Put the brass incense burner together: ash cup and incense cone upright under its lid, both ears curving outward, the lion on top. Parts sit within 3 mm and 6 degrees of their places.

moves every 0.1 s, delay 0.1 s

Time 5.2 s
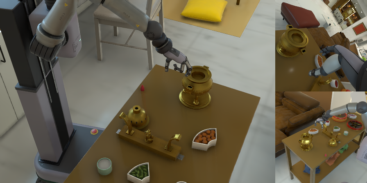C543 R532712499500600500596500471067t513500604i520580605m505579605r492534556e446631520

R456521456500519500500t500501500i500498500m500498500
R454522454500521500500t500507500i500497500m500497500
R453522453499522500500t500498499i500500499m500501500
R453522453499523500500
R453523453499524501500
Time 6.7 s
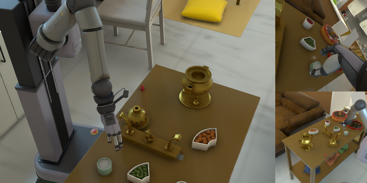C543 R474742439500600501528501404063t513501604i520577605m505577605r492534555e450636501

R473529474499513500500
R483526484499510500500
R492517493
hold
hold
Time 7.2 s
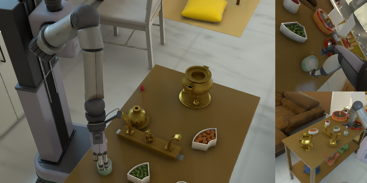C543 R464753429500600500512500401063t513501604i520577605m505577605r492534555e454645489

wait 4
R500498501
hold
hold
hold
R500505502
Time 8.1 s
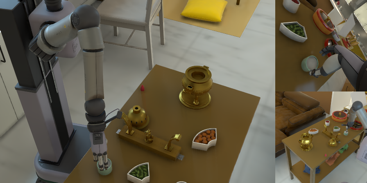C543 R464753429500600500512500401063t513501604i520577605m505577605r492534555e454645489

R500511502
R499517501
R499519501
R500517501
R500513501
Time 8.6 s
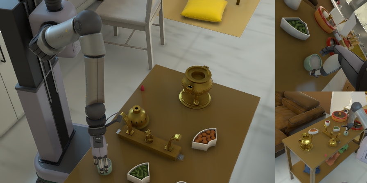C543 R464760429500600500512500401063t513501604i520577605m505577605r492534555e456649485

R500507501
hold
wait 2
Rt500506500i500494500m500495500
hold
Ri500494500m500495500
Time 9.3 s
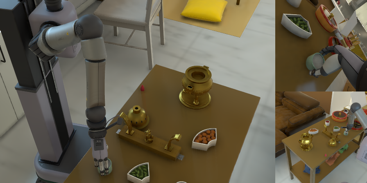C543 R464762429500600500512500401057t513504604i520574605m505575605r492534555e457651484

Rt500505500i500494500m500495500
Rt500505500i500494500m500495500
Rt499500500i500499500m500495500
Rt500503500i500499500m500499500
Rt501510500i500497500m500498499r500500499
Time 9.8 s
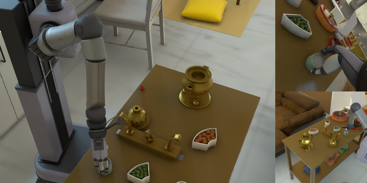C543 R464762429500600500512500401050t512506604i520569605m505569606r492534555e457651484

Rt501516499i500494500m500495499r500500497
Rt501516499i499493500m500494499
R500495501i499491499m500492498
R500486502500498500500t501515498r500500498
R503474504500495500500r500500498
R507461509500491500500m500493499r500500498
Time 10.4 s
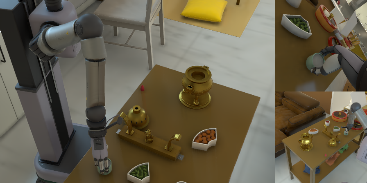C543 R465759429500600500513500401047t513509605i520568605m505569605r492534552e455648486

R516453517500487500500
R525451526500483500500r500500498
R534456535500481500500
R540463540500479500500
R543471544500478500500r500501498
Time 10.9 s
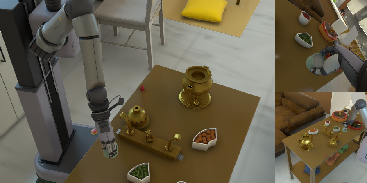C543 R474741439500600500534500406047t513509604i520568605m505569605r492534549e448634499

R545477546500477500500
R546481547500477500500
R546483547500477500500
R546484546500476499500r499501500
R545484545500476499500
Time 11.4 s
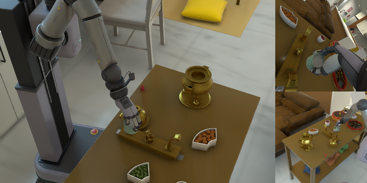C543 R491733456499600500561500421047t513509604i520568605m505569605r492535547e445631509

R544484544500476499500
R544484544500476500500
R544484544501476500500
R544484544501476500500
R543485544501477499500
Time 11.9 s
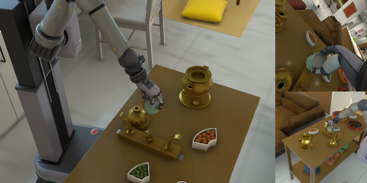C543 R513726477499600500587500451047t513509604i520568605m505569605r491536547e444630511

R544485545500477499500
R545484546500477499500
R546484546500476500500
R546484546500476500500
R546484547500477500500
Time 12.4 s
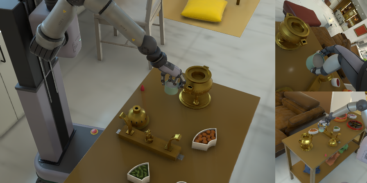C543 R530720495500600500598500480047t513509604i520568605m505569605r491536547e448633509

R547486548501478499500
R548489549501479499500
R545497546501480499500
R541507541500483499500
R531516532500486499500
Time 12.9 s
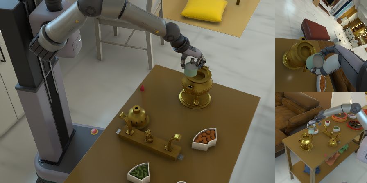C543 R552715517499600500599501516047t513509604i520568605m505569605r491536547e462646508

R519521521500490499500
R509518510500493499500
hold
R500503501
hold
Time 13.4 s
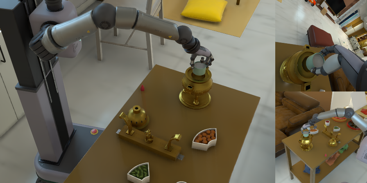C543 R559723524500600500596500528047t513509604i520568605m505569605r491536547e468654508

R499499501
hold
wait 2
R498498500
hold
hold
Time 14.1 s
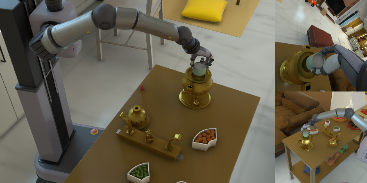C543 R559723524500600500596500528047t513509604i520568605m505569605r491536547e467654507

R498498501
hold
R499498501
R499500501
R499505501
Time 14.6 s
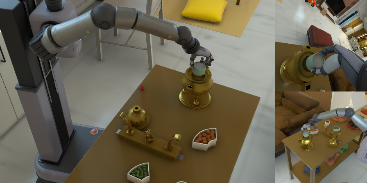C543 R559723524500600500596500528047t513509604i520568605m505569605r491536547e467654507

R499511502
R499518502500499501500
R499521502
R499520501
R499515501
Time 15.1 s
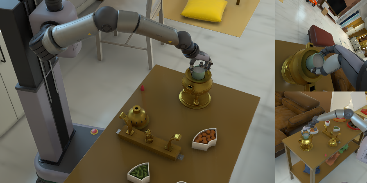C543 R559729524499600500596501529047t513509604i520568605m505569605r491536547e469657507

R498509501
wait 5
R499500501
hold
hold
Rt501508500i499496500m500497500
R499497501t501500500i500500501m500499500
R499491501t500498500i500502500m500501500
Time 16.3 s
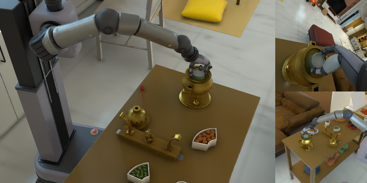C543 R559733524500600500596500529048t513508604i520568605m505569605r491536547e470659507

R497483501t500497500i500502500m500503500
R486475504500499500500t500497500i500503500m500504500
R472473507500498500500i500503500m500503500
R455481511500497500500t500499500r500499504
R444492514500497500500r501498505
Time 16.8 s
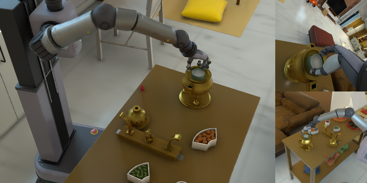C543 R554725525500600500595500530056t513504605i520573606m505573605r491536547e463649506

R437501516500496500500r501498506
R435506517500496500500r500499504
R434511517500495501500t500501500r500500503
R435515516500495501500
R437521515500495501500
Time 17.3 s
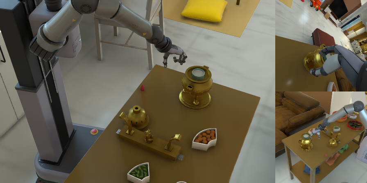C543 R530726531500600500594500535056t513504605i520573605m505574605r492534554e452636505

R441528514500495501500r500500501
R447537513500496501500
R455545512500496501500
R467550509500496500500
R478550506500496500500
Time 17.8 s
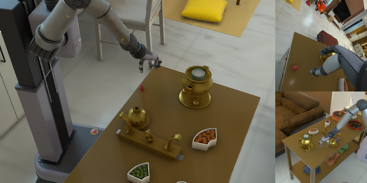C543 R505739537500600500591500541056t513505605i520573605m505574605r492534556e448633506

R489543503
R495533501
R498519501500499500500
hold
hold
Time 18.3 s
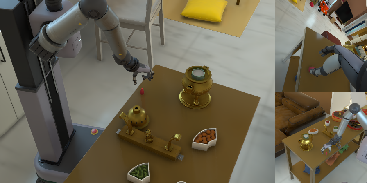C543 R499756538500600500589500545056t513505605i520573605m505574605r492534556e460644507

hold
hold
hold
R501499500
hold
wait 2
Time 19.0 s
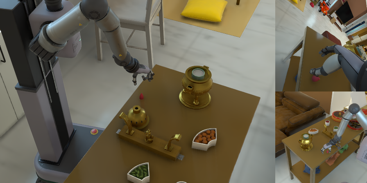C543 R499756538500600500589500545056t513505605i520573605m505574605r492534556e460644506

R499497492t500504500i500496500m500496500
R499496482t500512500i500488500m500488500
R497499469t500512500i500488500m500488500
R496505462499500500500t500503500i500499500m500499500
R496517468t500507499i500497499m500497499r500500498
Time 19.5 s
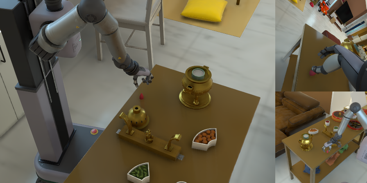C543 R499756529500600500589500545035t513515605i520563606m505563605r492534556e458644498

R498526481t499500500i500499500m500499500r499500500
R500528493t500504499i500495499m500495499r500500499
R500524499t500501500i500498500m500498500r500500501e514522494
R500514501t500504500e508514496
R499507501t500499500i500501500m500501500e504507498
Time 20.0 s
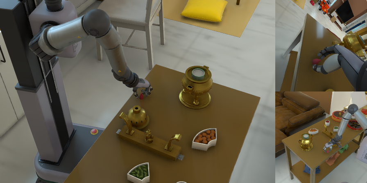C543 R499766524500600500589501545029t513519604i520560605m505561605r492534555e462653492

Rt500504500i500498500m500498500r500500499
Rt500499500i500500501m501500500r501500500
Rr500500501
Rt500503500i500497500m500497500r500500501
Ri500493499m500496500
Rm500496500
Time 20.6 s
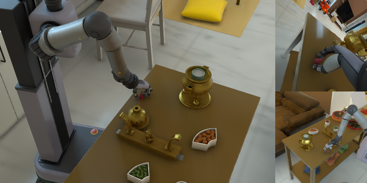C543 R499767524500600500589500545028t513520604i520560606m506560605r492534556e463653492

Rt500504500i500495500m500496500
Ri500496500m500496500
Rt500503500i500496500m500496500
Rt500503500i500495500m500496500
Rt500499500i499500500m500496500
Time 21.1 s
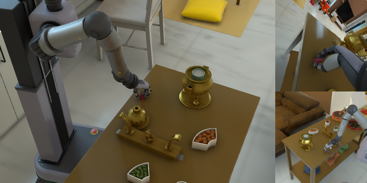C543 R499767524500600500589500545015t513525604i520551605m506553605r492534556e463653492

Ri500501500m500495500
Rt500502500i500498500m499500500
R500498501t500507498i500496499m500500499r500500498
R500491501
R501481501t500506499m500499499r500500497
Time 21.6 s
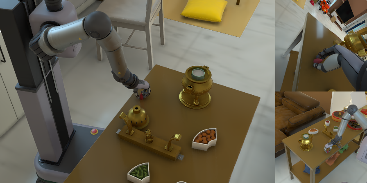C543 R499766524500600500589500545013t512525604i520550605m505551605r492534555e462652492

R505467500t501504499m500498499
R512456500r500500498
R522449500r500501498
R532447501
R542449500
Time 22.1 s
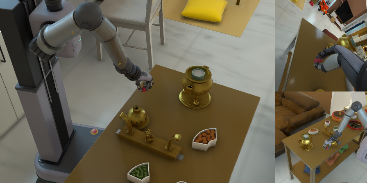C543 R502753524500600500589500545013t512525604i520550605m505552605r492534552e455643493

R549453500
R554458500
R556462500
R558465500
R559467500
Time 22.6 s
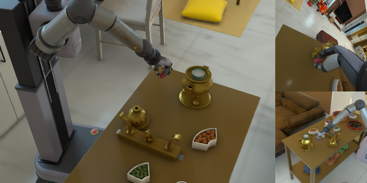C543 R526732524499600499589501545013t512525604i520550605m506552605r492535551e453641494

R560470500501500499500
R560474500
R558484500
R553495500
R537508500
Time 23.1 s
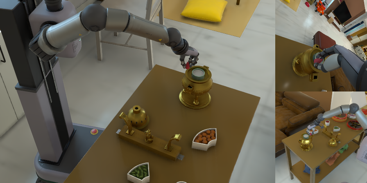C543 R549721524499600500589500545013t512525604i520550605m506552605r492535551e462650497

R521515500
R508513500
hold
hold
R499499501
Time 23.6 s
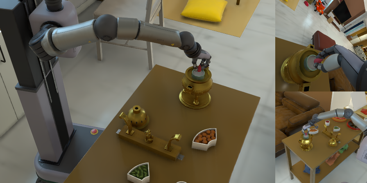C543 R559726523500600500589500545013t512525604i520550605m506552605r492535551e469660500

hold
R499500501
R499503501499501500500
R499508502
R499511502
R499511502
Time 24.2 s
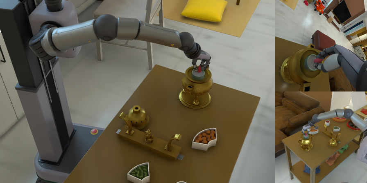C543 R559727524500600500590500544013t512525604i520550605m506552605r492535551e469661500

hold
hold
Rt502505499i499497499
hold
hold
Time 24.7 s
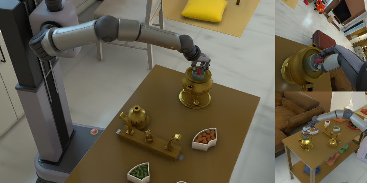C543 R559730524500600500590500544013t513525604i520550605m505551605r492535551e470662500

hold
hold
R498499501
hold
hold
